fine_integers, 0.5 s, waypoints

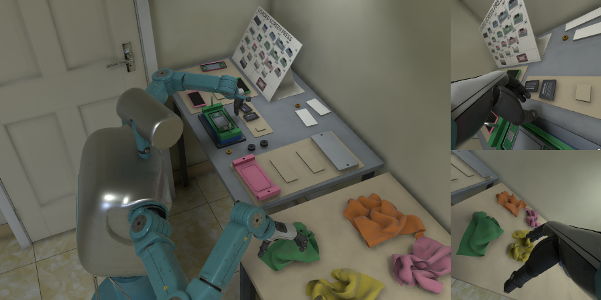R 474 -370 194, 0 0 -100, 100 0 0, 96, tips 15 -12 123, 21 106 124, 4 106 125. L 553 438 74, 1 0 -100, -46 -89 0, 29, tips 15 -26 124, 21 -69 125, 4 -71 125. Base. Camera 163 -1114 1318, 15 72 -68, 97 -23 -2
47403,-37049,19359,22204,22216,-12,9600,1504,-1202,12308,2122,10562,12425,405,10632,12533,55344,43787,7405,-30492,7503,-90,2920,1544,-2558,12387,2083,-6897,12499,409,-7058,12502,0,0,0

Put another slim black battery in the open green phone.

47402,-37041,19362,22205,22223,0,9600,1500,-1198,12309,2123,10560,12426,403,10630,12534,60695,44763,5795,-31352,-2390,9,3425,1484,-2203,12431,2083,-7105,12480,410,-7126,12484,-5,1,0
